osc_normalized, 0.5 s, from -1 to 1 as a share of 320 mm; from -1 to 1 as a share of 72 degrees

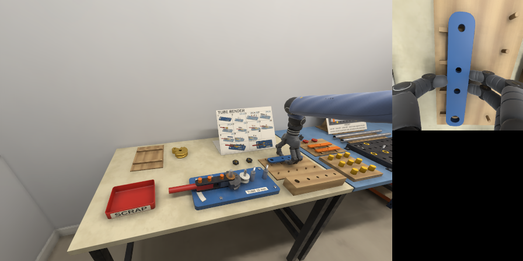R 993 -316 18, -3 -1 -100, -89 -46 3, 36, tips 0 -30 159, 15 29 160, -15 29 160. Base. Camera 149 18 585, 86 24 -45, 26 -97 -1

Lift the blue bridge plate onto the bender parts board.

[0.000, 0.001, -0.031, 0.000, 0.000, 0.000, 0.72, 0.000, -0.018, 0.005, 0.000, 0.012, 0.006, 0.000, 0.018, 0.007, 0.000, 0.000, 0.000]
